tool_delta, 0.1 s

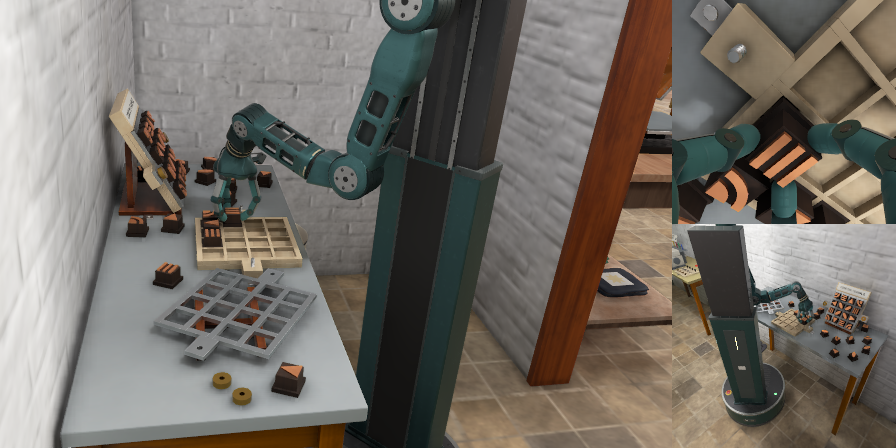R -191 587 1332, -5 100 -7, 46 -4 -89, 38, tips 0 -27 152, 24 14 152, -24 14 152. Base. Camera 637, 4 41 91, 100 -9 0

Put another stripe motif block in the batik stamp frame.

R501500508500500500485t500508497i491495497m509495497 B500500500
